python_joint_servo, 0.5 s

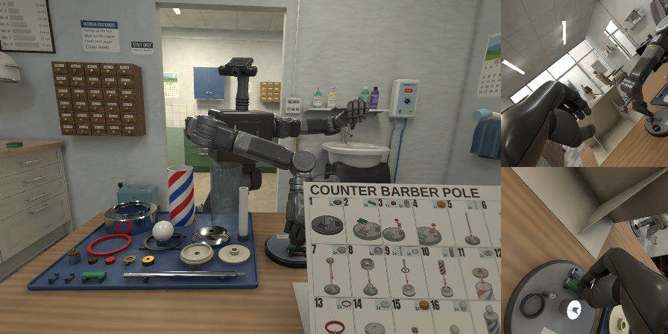R joints 97 12 -109 64 -111 77 -101, 620 -104 49, -19 -10 -98, 91 -40 -14, 0, tips 14 40 124, 17 51 125, 7 44 68, -10 41 60, -21 40 54. L joints 83 89 -58 115 142 -36 -46, 442 269 365, 48 -51 -71, -39 60 -69, 16, tips 15 -31 124, 21 -62 125, 4 -62 126, -12 -62 122, -28 -65 109. Torso joints 251. Base. Camera 1103 -506 397, -87 45 -22, 46 89 2
right.servo_j([1.686, 0.206, -1.900, 1.120, -1.937, 1.337, -1.768])
right.gripper.move(0.000)
right.move_thumb(0.014, 0.040, 0.124)
right.move_index(0.017, 0.051, 0.125)
right.move_middle(0.007, 0.044, 0.068)
right.move_ring(-0.010, 0.041, 0.060)
right.move_little(-0.021, 0.040, 0.054)
left.servo_j([1.452, 1.556, -1.013, 2.004, 2.470, -0.635, -0.797])
left.gripper.move(0.016)
left.move_thumb(0.015, -0.031, 0.124)
left.move_index(0.021, -0.062, 0.125)
left.move_middle(0.004, -0.062, 0.126)
left.move_ring(-0.012, -0.062, 0.122)
left.move_little(-0.028, -0.065, 0.109)
torso.move(0.251)
base.move(0.000, 0.000, 0.000)

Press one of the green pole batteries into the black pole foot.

right.servo_j([1.689, 0.208, -1.900, 1.124, -1.931, 1.341, -1.771])
right.move_thumb(0.015, 0.047, 0.121)
right.move_index(0.018, 0.043, 0.122)
right.move_middle(0.007, 0.044, 0.067)
right.move_ring(-0.011, 0.042, 0.058)
left.servo_j([1.453, 1.556, -1.012, 2.004, 2.470, -0.636, -0.795])
left.move_index(0.021, -0.063, 0.126)
left.move_middle(0.004, -0.063, 0.126)
